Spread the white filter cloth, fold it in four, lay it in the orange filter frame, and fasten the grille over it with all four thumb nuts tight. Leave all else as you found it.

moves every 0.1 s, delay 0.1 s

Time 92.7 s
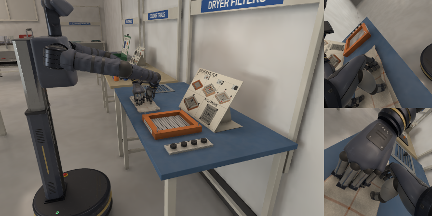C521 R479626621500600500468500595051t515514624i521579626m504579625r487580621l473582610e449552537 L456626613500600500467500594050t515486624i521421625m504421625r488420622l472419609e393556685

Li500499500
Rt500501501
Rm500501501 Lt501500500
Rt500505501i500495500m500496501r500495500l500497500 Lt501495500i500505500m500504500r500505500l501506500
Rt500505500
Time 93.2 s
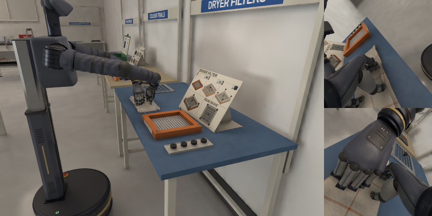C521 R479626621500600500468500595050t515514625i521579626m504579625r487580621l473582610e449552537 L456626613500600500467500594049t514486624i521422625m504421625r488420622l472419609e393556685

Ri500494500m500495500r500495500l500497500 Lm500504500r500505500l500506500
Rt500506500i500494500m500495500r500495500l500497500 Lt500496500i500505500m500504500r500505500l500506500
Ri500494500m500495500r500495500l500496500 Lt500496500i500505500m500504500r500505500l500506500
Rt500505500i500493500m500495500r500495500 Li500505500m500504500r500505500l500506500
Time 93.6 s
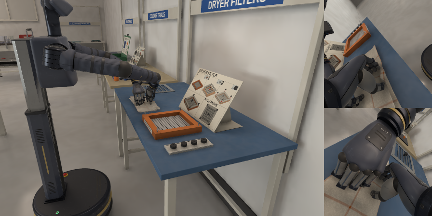C521 R479626621500600500468500595042t515517625i521573626m504574625r487574622l473578610e449552537 L456626613500600500467500594041t515482624i521426625m504426625r488426622l472426609e393556685

Rt500506500i500493500m500495500r500495500l500496500 Lt500496500i500505500m500504500r500505500l500505500
Rt500507499i500493499m500495500r500495500l500496500 Lt500496500i500505500m500504500r500505500l500505500
Rt500507499i500493499m500495500r500495500l500496500 Li500505500m500504500r500505500l500505500
Rt501506500i500493500m500495500r500495500l500496500 Lt500496500i500505500m500504500r500505500l500505500
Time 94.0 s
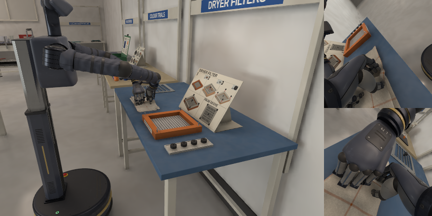C521 R479626621500600500468500595032t515521625i521567626m504568625r487568622l473574610e449552537 L456626613500600500467500594033t515478624i521431625m504430625r488432622l472432609e393556685

Rt501505500i500495500m500495500r500495500l500495500 Lt500496500i500505500m500504500r500505500l500504500
Rt500505500i500495500m500495500r500495500l500495500 Lt500496500i500505500m500504500r500505500l500504500
Rt500506500i500493500m500495500r500495500l500494500 Lt500496500i500505500m500504500r500505500l500505500
Rt500506500m500495500r500495500l500494500 Lt500496500i500505500m500504500r500505500
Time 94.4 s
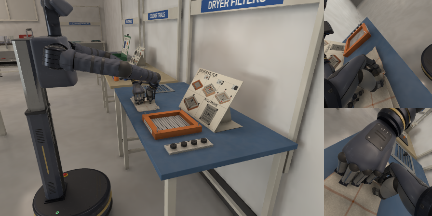C521 R479626621500600500468500595019t515527625i521560626m504561625r487561622l472567610e449552537 L456626613500600500467500594022t515474624i521437625m504436625r488439622l472439609e393556685

Rt500506499i500493499m500495500r500495500l500494500 Lt500495500i500505500m500504500r500505500l500505500
Rt500507500i500492499m500495500r500495500l500494500 Lt500495500i500505500m500504500r500505500l500505500
Rt500506500i500492499m500495500r500495500l500494500 Lt500495500i500506500m500504500r500506500l500505500
R501504498t500506500i500498499m500495500r500495500l500494500 Lt500495500i500506500m500504500r500506500l500505500
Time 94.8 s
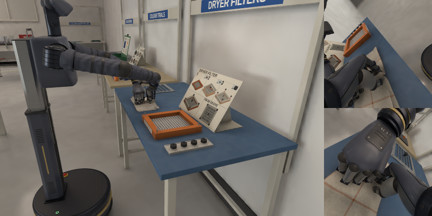C521 R479626621500600500468500595007t515532625i521554626m504555625r487555622l472560610e449552537 L456626613500600500467500594013t515469624i521442626m504441625r488445622l472445609e393556685

Rt500508499m500495500r500495500l500494500 Lt500494500i500506499m500504500r500506500l500505500
Rt501503499m500494499r500495500l500494500 Lt500494500i500507499m500504500r500505499
Rt501510497i499493498m500498498l501495499 Lt500493499i500507498m500504500l501502500
Rt502521492i498486495m501495497 Lt500492499m500505500
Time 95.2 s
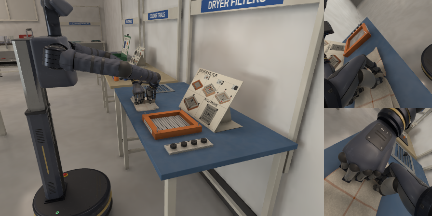C521 R479626621500600500468500595002t515535625i522554626m504551626r487549622l472553610e449552537 L456626613500600500467500594004t515465625i521447626m504445625r487451622l472451609e393556685

Rt504532486i498481493m501493496 Lt501497499m500505500r500501500
Rt504533485i498480492m501492496l500499500 Lt501497499i500501500m500505500
Lt501489497i499504499m500502499
Rt504533484i499480491m500491495 Lt503476492i498510496m500504497
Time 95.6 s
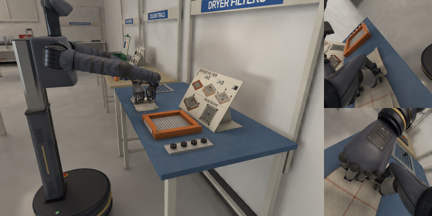C521 R478626621500600500468500595000t514537625i520552626m505551625r487547622l473549609e449552537 L456626613500600500467500594002t514466625i522449626m504449626r487453622l473451609e393556685

Lt504466485i498516492m500507495
Lt505465484i498517492
hold
R501502499 L499502501
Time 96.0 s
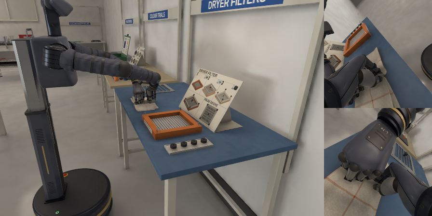C521 R479626621500600500468500595000t515537625i523552626m503551625r487547622l473549609e449552537 L456626613500600500467500594000t514462625i521449626m503448625r487453622l473451609e393556685

R500496499 L499496501e500494502
R500487499 L499487501e501489503
R501477499 L499478500
R499471499500499500500 L499471498
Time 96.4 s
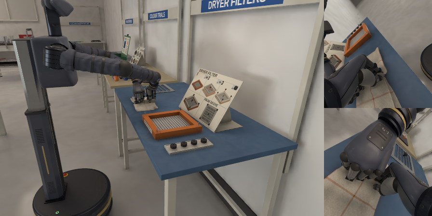C521 R479623621500600500468500595000t515537624i523552626m503551625r487547622l473549609e450551536 L457623613500600500467500594000t514460624i524448626m503448625r487452622l473451609e393554686

R497466498500498500500e505477493 L498466496500498500500
R495463497500497500500e505475491 L495463494500497500500
R492461495500494500500e504474490 L493461491500495500500
R488461493500492500500 L491460488500492500500
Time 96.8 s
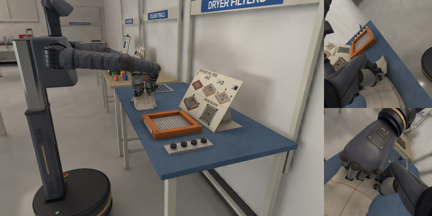C521 R478609620500600500465500594000t515537624i523552626m503551625r487547622l473549609e452541532 L456609612500600500465500594000t514460624i524448626m503448625r487452622l473451609e393546688

R485461490500490500500 L489461484500490500500
R482463489500489500500 L487463481500489501500
R481465488500488501500 L486465480500488501500e502474498
R481467488500487501500t504533485 L487468479500488500500e503475498
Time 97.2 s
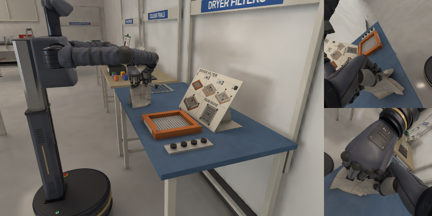C521 R471592616501600500452500588000t515537624i523552626m503551625r487547622l473549609e453531526 L451592605500600500452500588000t514460624i524448626m503448625r487452622l473451609e392536690

R483472490500488500500 L488472481500489500500e504479496
R486477492499490500500 L490477485499490500500e503482496
R489482494499493501500 L492482489499492500500
R492486496500495501500 L494486492500495501500
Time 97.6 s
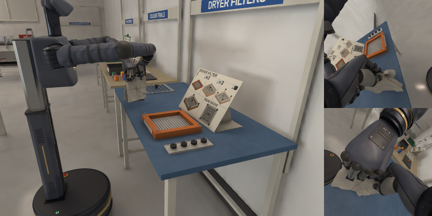C521 R464579612501600500438500578000t516538625i523552626m503551625r487547622l473549609e453525522 L445579597500600500438500578000t514460624i524448626m503448625r487452622l473451609e394526688

R496493497 L496493495
R499498499500499500500 L499498498500499500500m502509496
hold
hold
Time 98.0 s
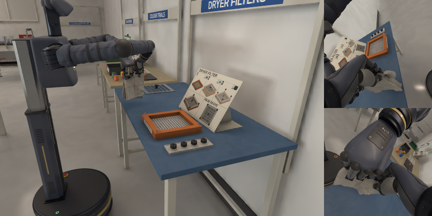C521 R461575610500600500434500575000t516538625i523553626m503551625r487547622l473549609e453524521 L444575595500600500434500575000t514459624i524448626m504448625r487452622l473451609e395524687

hold
hold
B506500491
B517500476
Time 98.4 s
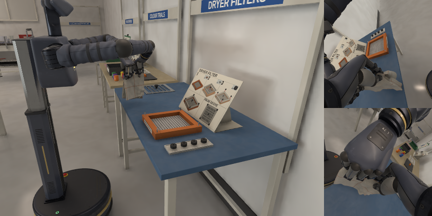C521 R461576611500600500434500575000t516538625i523553626m503551625r487547622l473549609e453524521 L444575595500600500434500575000t514459624i524448626m505447626r487452622l473451609e395524687

R504501499 L503501499 B529499460
B538498446
B545497437
R502501497 L502501497 B548497434
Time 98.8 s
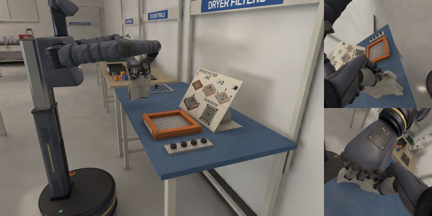C521 R476575599500600500443500582000t516538625i523553626m503551625r487547622l473549609e458524511 L457575586500600500443500582000t514459624i524448626m505447626r487452622l473451609e419524682

B547497436
L497499499 B543498440
B537498449
B527499461
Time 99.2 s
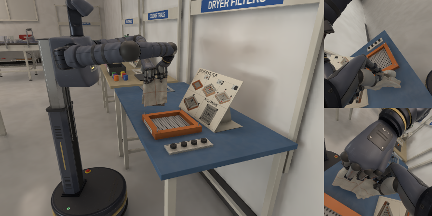C521 R501576574500600500460500592000t516538625i523553626m503551625r487547622l473549609e465524492 L479576565500600500460500592000t514459624i524448626m505447626r487452622l473451609e461524667

L498499501 B516499478
R497498502 L496498502
R496497504
L496498503
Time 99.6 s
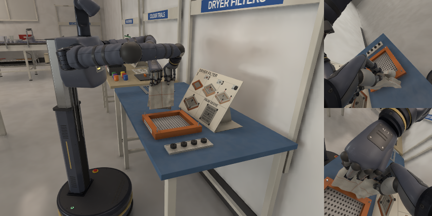C521 R509576563500600500468499595000t515538625i523553626m503551625r487547622l473549609e467524484 L487576556499600500467499595000t514459624i524448626m505447626r487452622l473451609e476524659

hold
L502501499
hold
hold
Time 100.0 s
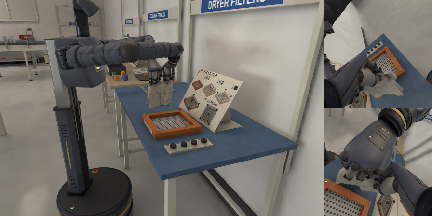C521 R508576565500600500467500594000t515538625i523553626m503551625r487547622l473549609e467524485 L486575557500600500467500594000t514459624i524448626m505447626r487452622l473451609e475524660

hold
hold
hold
hold
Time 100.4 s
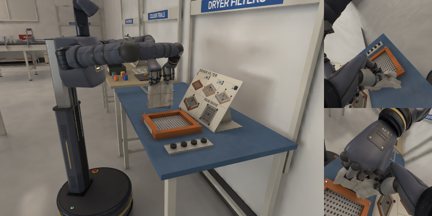C521 R508575565500600500467500594000t515538625i523553626m503551625r487547622l473549609e467524485 L486575557500600500467500594000t514459624i524448626m505447626r487452622l473451609e475524660

hold
hold
hold
hold
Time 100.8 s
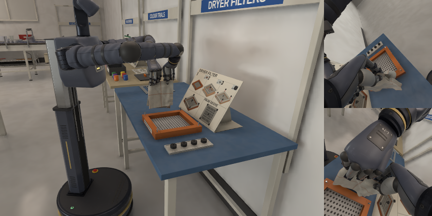C521 R508575564500600500467500594000t515538625i523553626m503551625r487547622l473549609e467524485 L486576557500600500467500594000t514459624i524448626m505447626r487452622l473451609e475524660

hold
hold
hold
hold
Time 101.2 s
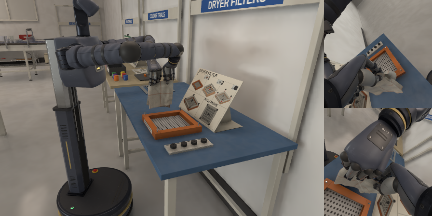C521 R508575564500600500467500594000t515538625i523553626m503551625r487547622l473549609e467524485 L486576557500600500467500594000t514459624i524448626m505447626r487452622l473451609e475524660

hold
hold
hold
hold
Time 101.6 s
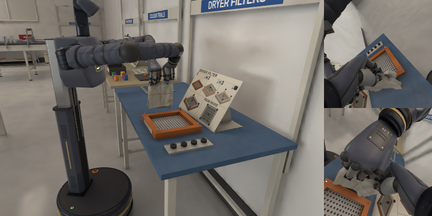C521 R508575564500600500467500594000t515538625i523553626m503551625r487547622l473549609e467524485 L486576557500600500467500594000t514459624i524448626m505447626r487452622l473451609e475524660

hold
hold
hold
hold
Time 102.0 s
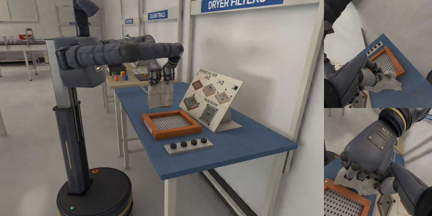C521 R508575564500600500467500594000t515538625i523553626m503551625r487547622l473549609e467524485 L486576557500600500467500594000t514459624i524448626m505447626r487452622l473451609e475524660

hold
hold
hold
hold
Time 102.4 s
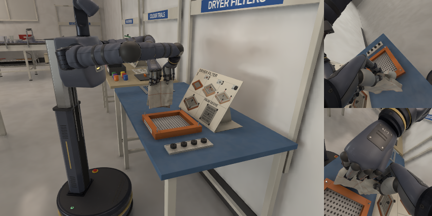C521 R508575564500600500467500594000t515538625i523553626m503551625r487547622l473549609e467524485 L486576557500600500467500594000t514459624i524448626m505447626r487452622l473451609e475524660

hold
hold
hold
hold
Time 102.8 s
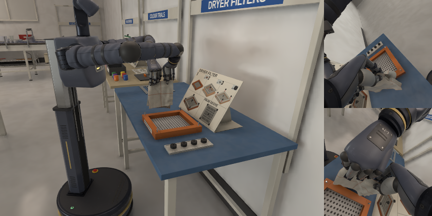C521 R508575564500600500467500594000t515538625i523553626m503551625r487547622l473549609e467524485 L486576557500600500467500594000t514459624i524448626m505447626r487452622l473451609e475524660

hold
hold
hold
hold
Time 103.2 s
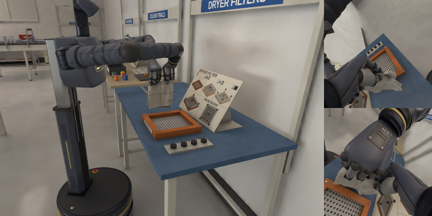C521 R508575564500600500467500594000t515538625i523553626m503551625r487547622l473549609e467524485 L486576557500600500467500594000t514459624i524448626m505447626r487452622l473451609e475524660

hold
hold
hold
hold
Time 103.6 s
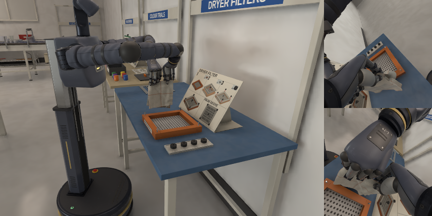C521 R508575564500600500467500594000t515538625i523553626m503551625r487547622l473549609e467524485 L486576557500600500467500594000t514459624i524448626m505447626r487452622l473451609e475524660

R500506500 L500506500
R501513500 L501513500
R502518499 L502518498
R504521495 L503521495
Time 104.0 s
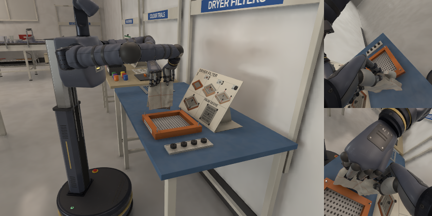C521 R508578564500600500467500594000t515538625i523553626m503551625r487547622l473549609e467525485 L486578557500600500467500594000t514459624i524448626m505447626r487452622l473451609e476525660

R507520487 L506520487
R509517478e498508492 L508517478
R511514470e496505489 L510513469
R513511464 L512511463e512504465
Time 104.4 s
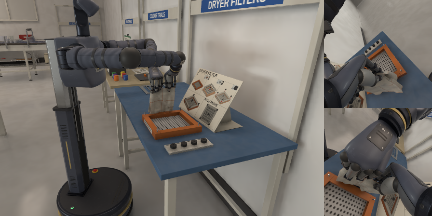C521 R511587559500600500467500594000t515538625i523553626m503551625r487547622l473549609e466530483 L489587551500600500467500594000t514459624i524448626m505447626r487452622l473451609e479530654

R514512463 L513513462
R513516464 L512516464
R511522467 L511521467
R512523469 L511523468
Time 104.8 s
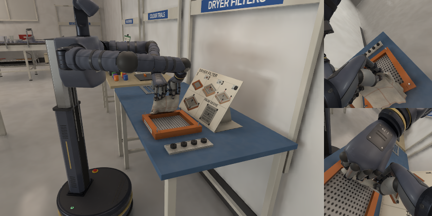C521 R517593543500600500467500594000t515538625i523553626m503551625r487547622l473549609e464534477 L494593535499600500467499594000t514459624i524448626m505447626r487452622l473451609e483534638

R511525471 L510525470
R510525472 L509525472
R509523475 L509524474
R509522477 L508522475e497513473
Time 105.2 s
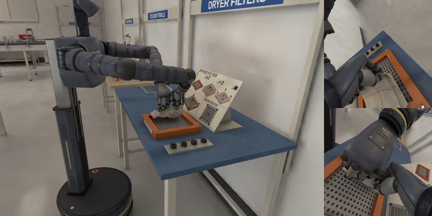C521 R521604529500600500467500595000t515538625i523553626m503551625r487547622l473549609e463541476 L499604522499600500467499594000t514459624i524448626m505447626r487452622l473451609e484542624

R508520479 L507520478e496512475
R507518481 L506518480e496510476
R505514485 L505514484e496510481
R504510490 L504510489e496513488
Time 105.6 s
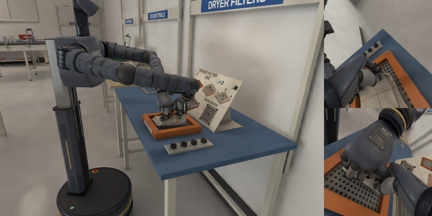C521 R525613520500600500467500594000t515538625i523553626m503551625r487547622l473549609e463547478 L502613512499600500467499594000t514459624i524448626m505447626r487452622l473451609e482547612

R502505495 L502505495e497510495
L500501499
hold
hold
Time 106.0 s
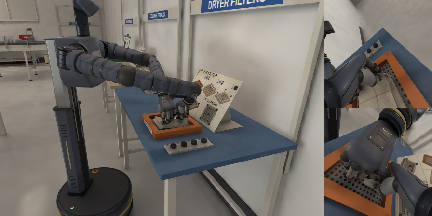C521 R526616517500600500467500594000t515538625i523553626m503551625r487547622l473549609e464548479 L504616509500600500467500594000t514459624i524448626m505447626r487452622l473451609e481551609

hold
hold
Rt503528487i496483492m501493496r500502500l499502501 Lt504474487i496515493m499507496r500499500l499498500
Rt501512494i498498498m501503498r500508500l498508501 Lt502491495i497502497m499496498r499489501l498492501
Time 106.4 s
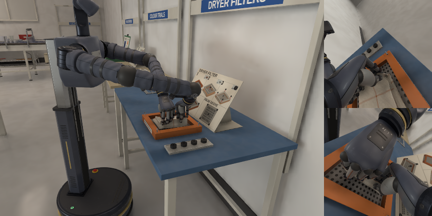C521 R526616517500600500467500594000t515538625i523553626m503551625r487547622l473549609e464548479 L503616509500600500467500594000t514459624i524448626m505447626r487452622l473451609e481551609

Rt500493499i497510499m501513499r499518500l499519501 Lt501512500i497487500m499484500r500480500l498480501
Rt499484501i495514500m501516500r500520500l500519500 Lt501519501i495481500m500487499r500480499l500479500
Rt499480502i498517499m500515501 Lt502523501i497479499m500484500r501486499
Rt500488501i499511500m500508501r501507500l501507499 Lt500513501i499488500m500492500r501492499l501492499
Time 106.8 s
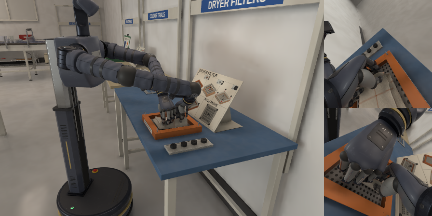C521 R526616517500600500467500595011t515535623i522559625m504562625r487563622l471565610e464548479 L503616509500600500467500594015t515467624i522438626m504435625r487435622l471434610e481551609

Rt500497500i499505500m500502500l501503499 Lt500504500i500496500l501495500
Ll501497500
Ri500499500
hold
